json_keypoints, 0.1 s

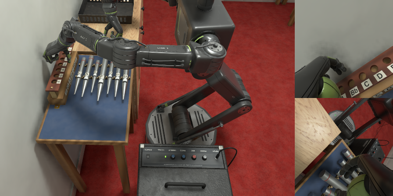R 441 -169 923, 55 27 -79, -83 20 -51, 32, tips 15 24 124, 23 70 125, 6 70 125, -10 40 66, -22 39 60. L 674 -19 940, 3 -3 -100, -99 13 -3, 69, tips 15 -5 124, 24 -88 126, 6 -89 125, -10 -41 63, -22 -40 58. Base. Camera 356 858 1717, -8 -61 -79, -99 11 1
{"right": {"points": [374.8, -201.4, 1017.8, 462.5, -173.6, 936.5, 419.5, -163.4, 910.0], "thumb": [15.4, 23.5, 124.5], "index": [23.3, 70.1, 125.1], "middle": [6.4, 70.1, 125.3], "ring": [-10.0, 40.4, 66.3], "little": [-21.6, 39.0, 59.8]}, "left": {"points": [669.9, -16.0, 1059.5, 629.7, -13.7, 938.1, 717.6, -24.8, 941.1], "thumb": [14.7, -4.9, 124.2], "index": [23.7, -88.5, 125.5], "middle": [6.0, -88.6, 125.4], "ring": [-9.9, -41.4, 63.2], "little": [-21.9, -39.9, 58.0]}, "base": [0.0, 0.0, 0.000]}

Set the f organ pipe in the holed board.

{"right": {"points": [379.7, -200.0, 984.8, 463.5, -172.5, 899.5, 419.4, -166.6, 873.6], "thumb": [15.5, 23.2, 124.5], "index": [23.3, 70.2, 125.1], "middle": [6.4, 69.8, 124.9], "ring": [-10.1, 40.4, 66.4], "little": [-21.4, 39.0, 59.8]}, "left": {"points": [645.7, 20.6, 1074.8, 607.8, 18.1, 952.7, 695.2, 3.3, 958.1], "thumb": [14.7, -5.0, 124.2], "index": [23.6, -88.5, 125.5], "middle": [6.0, -89.0, 125.4], "ring": [-9.9, -41.4, 65.2], "little": [-21.6, -39.8, 58.3]}, "base": [0.0, -0.1, 0.000]}
